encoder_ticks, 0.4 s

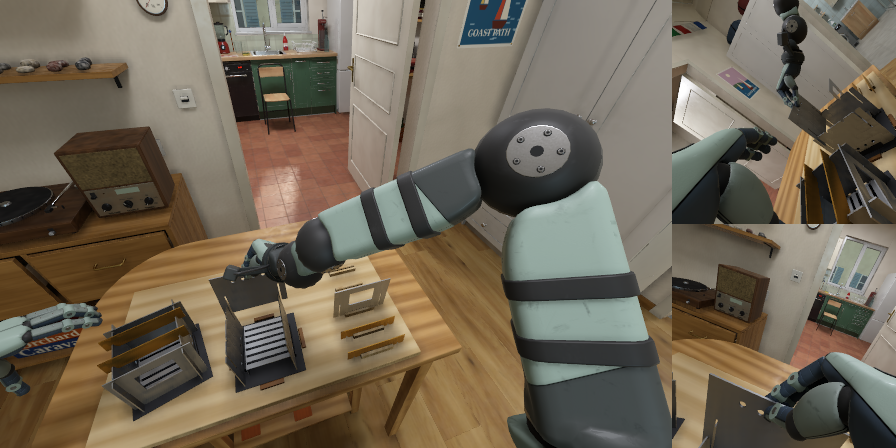R joints 138 12 47 115 28 21 25, 528 31 226, 17 53 -83, 99 -11 13, 0, tips 13 35 104, 20 43 106, 5 44 105, -8 36 47. L joints 169 86 21 106 41 -43 -109, 445 306 233, 19 -37 -91, -42 81 -42, 81, tips 13 22 96, 18 -101 97, 3 -102 98, -10 -102 95. Torso joints 740. Base. Camera 135 -25 644, 73 -25 -63, -32 -95 0
3617,2187,2583,3359,2368,2291,2329,0,13,35,104,20,43,106,5,44,105,-8,36,47,3969,3022,2284,3255,2513,1556,810,81,13,22,96,18,-101,97,3,-102,98,-10,-102,95,740,0,0,2048

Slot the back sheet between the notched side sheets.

3572,2173,2562,3363,2346,2347,2319,0,19,70,80,14,22,94,3,25,93,-8,35,47,3971,3024,2284,3255,2515,1557,809,81,13,23,96,18,-101,97,3,-102,97,-11,-102,94,740,0,0,2048
